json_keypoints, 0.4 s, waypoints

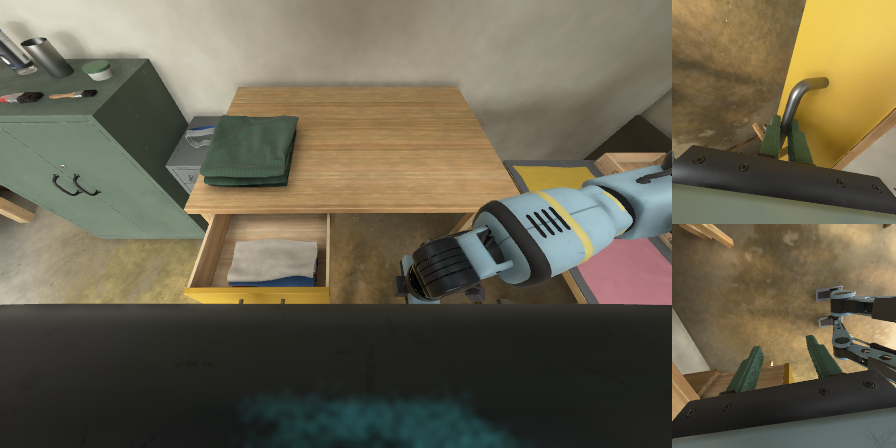R 291 -156 840, 7 0 -100, -100 -1 -7, 60. L 289 211 685, 63 -25 -74, 77 2 64, 12. Base. Head 0 57. Camera 156 0 1353, 54 0 -84, 0 -100 0
{"right": {"points": [282.6, -155.3, 959.4, 330.6, -155.2, 842.3, 250.5, -156.0, 837.0]}, "left": {"points": [213.7, 241.0, 773.4, 301.0, 211.6, 694.9, 276.7, 211.0, 674.5]}, "base": [0.0, 0.0, 0.000], "head": [0.001, 1.001]}

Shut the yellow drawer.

{"right": {"points": [282.8, -155.6, 959.4, 330.8, -155.4, 842.3, 250.7, -156.3, 837.0]}, "left": {"points": [374.3, 241.9, 775.1, 457.4, 212.4, 693.1, 442.1, 212.0, 680.2]}}
